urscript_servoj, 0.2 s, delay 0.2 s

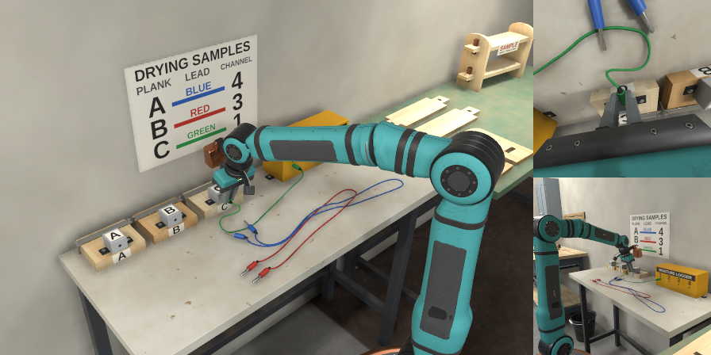R joints -29 -3 109 -7 54 19, 623 291 59, 33 8 -94, -22 98 0, 12. Camera -492 761 919, 74 -39 -55, -47 -88 1
servoj([-0.5107, -0.0438, 1.9059, -0.1147, 0.9461, 0.3397])
rq_move(226)

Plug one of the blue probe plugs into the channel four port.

servoj([-0.5118, -0.0455, 1.9054, -0.1148, 0.9500, 0.3404])
rq_move(192)
